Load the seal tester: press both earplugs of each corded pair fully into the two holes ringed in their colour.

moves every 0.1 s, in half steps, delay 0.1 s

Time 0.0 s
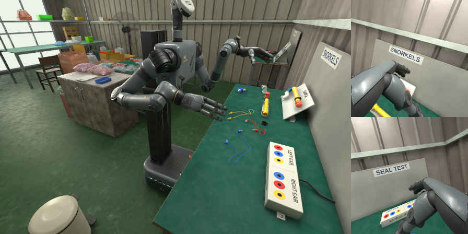C531 R541579399584552514535468412096t517487622i529606624m506607625r482607621e424593462 L628553497535552422406521472096t517513622i529394624m506393625r482393621e565614562

hold
B500500498
B500500493
B500500486
B500500478
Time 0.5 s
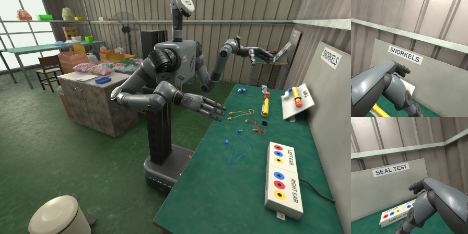C531 R539579398584552512533468411096t517487622i529606624m506607625r482607621e423593463 L628553495533552421406521474096t517513622i529394624m506393625r482393621e565614561

R497500499 L499500498 B500500471
B500500465
B500500460
B500500454
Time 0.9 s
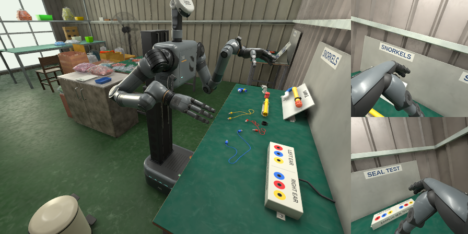C531 R525579394585552504524468408096t517487622i529606624m506607625r482607621e417593471 L624553481525552418404521484096t517513622i529394623m506393625r482393621e569614553

L499500498 B500500449
B500500444
R497500499 B500500439
B500500433
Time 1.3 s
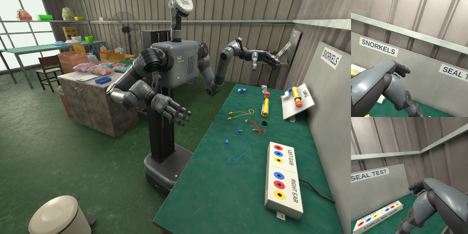C531 R503579390584552489508468406096t517487622i529606624m506607625r482607621e410593484 L615553459511552415402521500096t517513622i529394624m506393625r482393621e573614540

B500500429
B500500425
B500500423
B500500421
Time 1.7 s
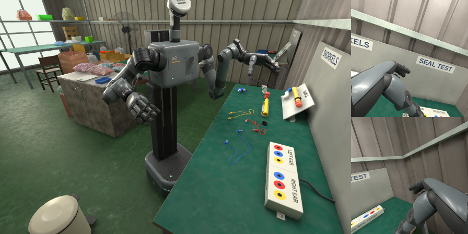C531 R473579391580552471487468406096t517487622i529606624m506607625r482607621e403593504 L598553433492552415405521522096t517513622i529394624m506393625r482393621e575614521

L500500500 B500500418
B500500416
B500500416
B500500416
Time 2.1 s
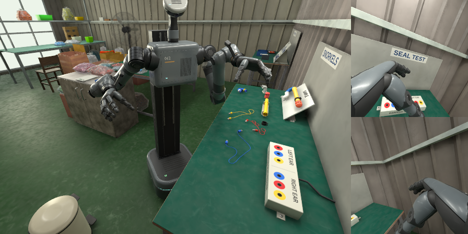C531 R440579400570552452464468413096t517487622i529606624m506607625r482607621e401593527 L572553410471552420413521545096t517513622i529394623m506393625r482393621e572614501

L500498500 B500500416
B500500416
B500500418
B500500421
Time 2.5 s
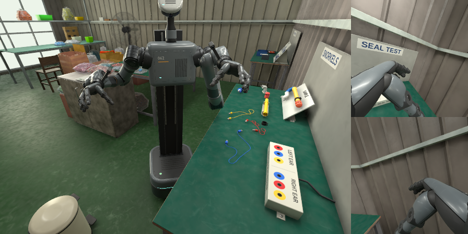C531 R411579417556552436443468424096t517487622i529606624m506607625r482607621e405593550 L541553393451552430427521566096t517513622i529394624m506393625r482393621e563614482

B500500423
B500500426
B500500429
B500500435
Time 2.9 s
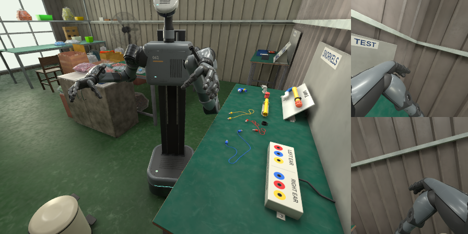C531 R389579438540552425427468439096t517487622i529606624m506607625r482607621e413593569 L510553386437552443444521580096t517513622i529394624m506393625r482393621e552614466

B500500439
B500500444
L503500501 B500500449
B500500456
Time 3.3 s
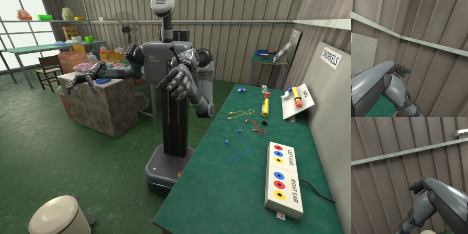C531 R376579458526552419418468453096t517487622i529606624m506607625r482607621e423593582 L486553385428552454459521589096t517513622i529394624m506393625r482393621e541614457

R502500499 B500500461
B500500468
B500500474
B500500480
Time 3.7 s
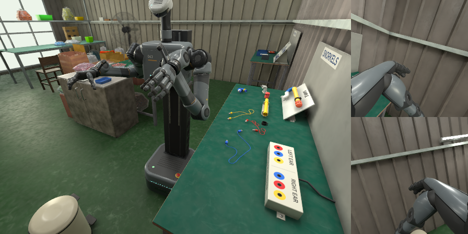C531 R370579470517552417413468462096t517487622i529606624m506607625r482607621e429593589 L472553386423552462468521593096t517513622i529394624m506393625r482393621e534614452

R501500497 L502500499 B500500487
L503500501 B500500494
B505500499
L502500499 B515500501
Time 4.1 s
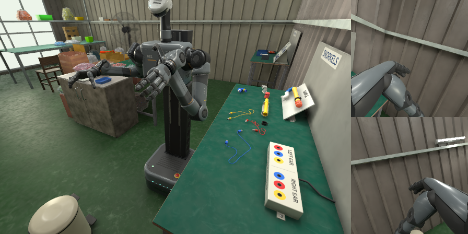C531 R369579473515552416412468464096t517487622i529606624m506607625r482607621e430593590 L468553387422552464471521593096t517513622i529394624m506393625r482393621e532614451

B528500501
B541500500
B550500500
B557500500
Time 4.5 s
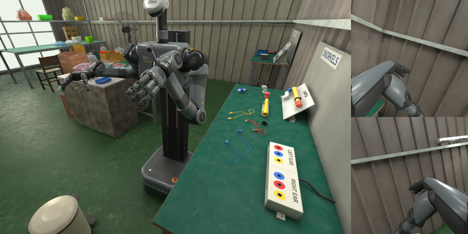C531 R361579457515552416412468464096t517487622i529606624m506607625r482607621e423593575 L461553371422552464471521593096t517513622i529394623m506393625r482393621e525614436

B561500500
B560500499
B557500499
B551500500
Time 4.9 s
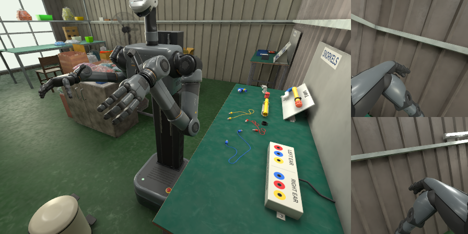C531 R349579433515553416412468464096t517487622i529606624m506607625r482607621e411593551 L449553347422552464471521593096t517513622i529394624m506393625r482393621e513614412

B542500500
B530500500
B517500500
hold
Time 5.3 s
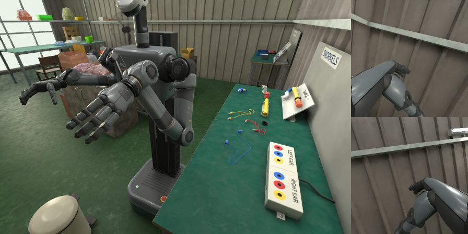C531 R343580420515553416412468464096t517487622i529606623m506607625r482607621e405593538 L443554334422552465471521593096t517513622i529394623m506393625r482393621e507614399

R504496507 B500500505
B499500513
B500500523
B500500530
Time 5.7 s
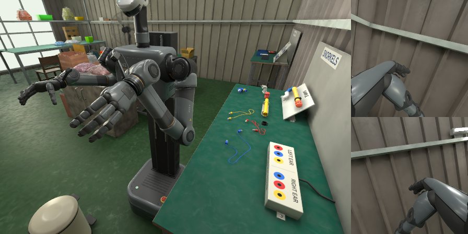C531 R345579417518552417414468461096t517487622i529606624m506607625r482607621e403593536 L448553334424552462468521592096t517513622i529394624m506393625r482393621e510614401

R500500496 L502502496 B500500537
Le493502504 B500500543
B500500549
R502500499 B500500555
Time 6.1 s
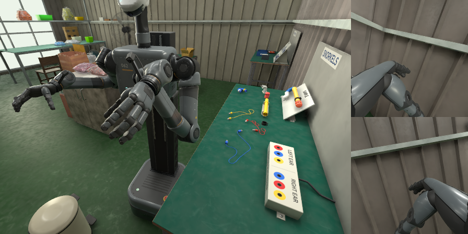C531 R353579401528552420419468450096t517487622i529606624m506607625r482607621e395593527 L466553333429552452456521587096t517513622i529394624m506393625r482393621e518614407

B500500560
B500500565
L503500501 B500500570
Le492502502 B500500574
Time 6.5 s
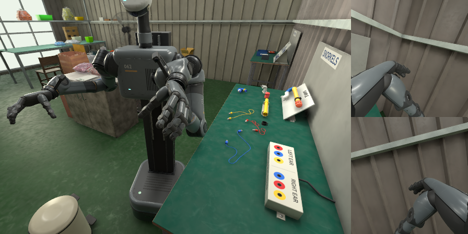C531 R369579380544552427431468436096t517487622i529606624m506607625r482607621e385593512 L493553335440552439440521577096t517513622i529394624m506393625r482393621e529614418

B500500577
B500500580
R502500499 B500500582
B500500583
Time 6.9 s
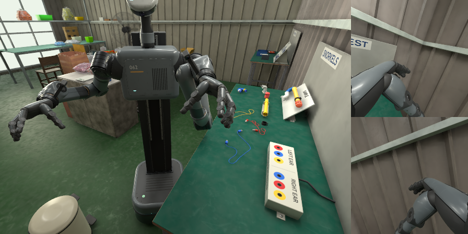C531 R394579359560552439448468421096t517487622i529606623m506607625r482607621e378593491 L525553345456552427423521561096t517513622i529394623m506393625r482393621e539614435

L501500502 B500500583
B500500583
B500500582
B500500580
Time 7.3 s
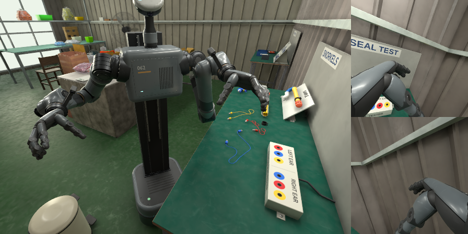C531 R424579344573552456470468410096t517487622i529606624m506607625r482607621e375593468 L555553364476552418410521539096t517513622i529394623m506393625r482393621e546615454

B500500577
B500500573
B500500569
B500500565
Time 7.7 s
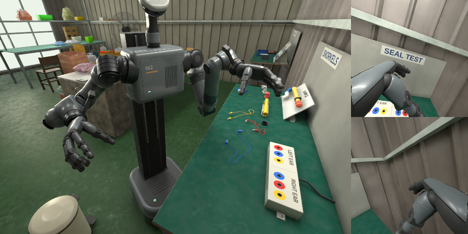C531 R454579338581552474491468406096t517487622i529606623m506607625r482607621e378593447 L577553386495552415404521518096t517513622i529394623m506393625r482393621e547615472

B500500560
R498500501 B500500554
L499500498 B500500547
B500500541
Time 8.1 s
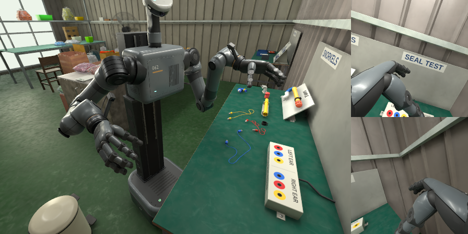C531 R477579338584552488507468406096t517487622i529606623m506607625r482607621e384593433 L589553406510552415402521502096t517513622i529394623m506393625r482393621e546615485

B500500534
R497500499 Le506498506 B500500527
B500500519
L499498498 B500500512
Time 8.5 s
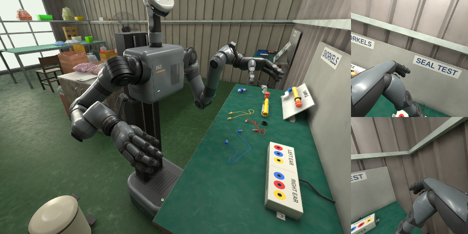C531 R488579339585552496515468407096t517487622i529606623m506607625r482607621e387593426 L595553417517552416402521493096t517513622i529394623m506393625r482393621e545614493

R497500499 Le507498505
L499500498
hold
hold
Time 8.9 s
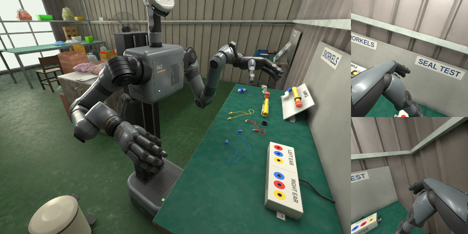C531 R489579339585552496516468407096t517487622i529606624m506607625r482607621e388593425 L595553417518552416403521492096t517513622i529394623m506393625r482393621e546614494

B500500500
Lm500507500r500502500
Lm500533495r502520501
Lm500556474r504551488
Li500501500m500553458r505563459
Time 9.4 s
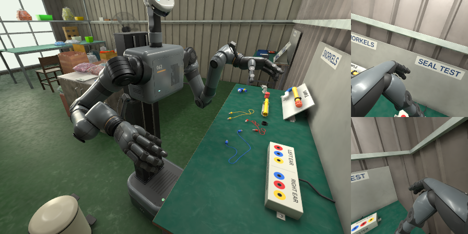C531 R489579339585552496516468407096t517487622i529606624m506607625r482607621e388593425 L595553417518552416403521492086t517513622i529394623m506426619r484415621e546614494

Lm500530460r503545449
Lm500510476
hold
Lm500501494r500501494
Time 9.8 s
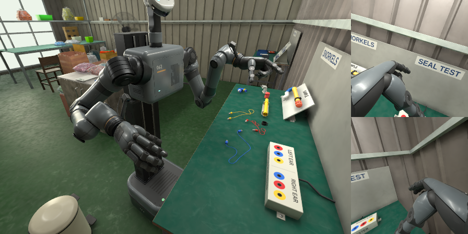C531 R489579339585552496516468407096t517487622i529606624m506607625r482607621e388593425 L595553418518552416403521492070t517513622i529395624m506456579r487460571e546614494

R501500497 Lm500500496r500500496
R505500488
R511500475 Lr500499498
R521500453
